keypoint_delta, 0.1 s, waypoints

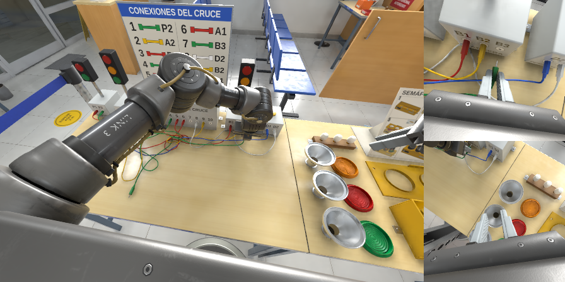R 431 319 250, -25 91 34, 81 0 59, 26. L 152 554 481, 6 89 46, 99 0 -14, 12. Base. Camera 616, 0 78 62, 100 0 0

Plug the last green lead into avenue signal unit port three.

R500500501 L501500509489500502512500498 B500500500
